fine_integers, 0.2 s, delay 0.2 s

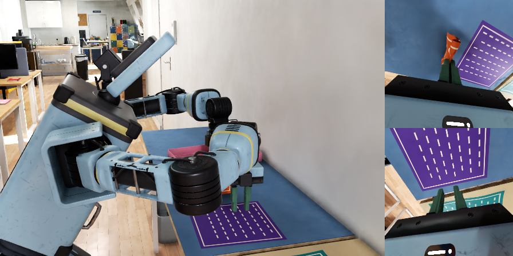R 474 -266 103, -1 -1 -100, 100 -6 -1, 24. L 498 17 116, -1 -4 -100, 12 -99 4, 2. Base. Camera 129 -1171 589, 22 94 -26, 97 -23 -1
47429,-26639,10338,-22913,-21480,199,2385,49803,1749,11625,30943,1822,-175,225,0,0,0

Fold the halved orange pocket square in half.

47428,-26632,10315,-22910,-21479,193,2385,50291,-2303,12469,30106,1754,-72,308,2,6,0
